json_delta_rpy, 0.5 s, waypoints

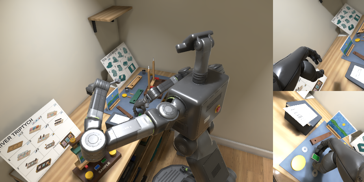R 406 17 876, 0 0 -100, 89 45 0, 31, tips 15 24 124, 24 70 125, 6 70 125, -10 40 66, -22 39 60. L 457 292 1175, 26 -5 -97, -94 20 -26, 24, tips 15 -27 124, 24 -66 125, 6 -66 125, -10 -41 66, -22 -40 59. Base. Camera -373 719 1860, 60 -53 -59, -70 -71 -7

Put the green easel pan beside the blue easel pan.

{"right": {"position": {"x": 0.4, "y": 0.0, "z": -8.9}, "grip": 0.31, "thumb": {"thumb_x": 0.1, "thumb_y": 0.9, "thumb_z": 0.0}, "index": {"index_x": 0.0, "index_y": -1.5, "index_z": 0.0}, "middle": {"middle_x": 0.0, "middle_y": -1.5, "middle_z": 0.0}, "little": {"little_x": 0.1, "little_y": 0.0, "little_z": 0.1}}, "left": {"position": {"x": 0.1, "y": -0.1, "z": 0.0}, "rotation": {"roll": 0.1, "pitch": 0.0, "yaw": 0.0}, "thumb": {"thumb_x": -0.1, "thumb_y": -0.1, "thumb_z": 0.0}, "index": {"index_x": 0.0, "index_y": 0.5, "index_z": 0.0}, "middle": {"middle_x": 0.0, "middle_y": 0.6, "middle_z": 0.0}, "ring": {"ring_x": 0.0, "ring_y": 0.0, "ring_z": 0.1}, "little": {"little_x": 0.1, "little_y": 0.0, "little_z": 0.0}}, "base": {"forward": 0.0, "left": -0.1, "turn_left": 0.0}}
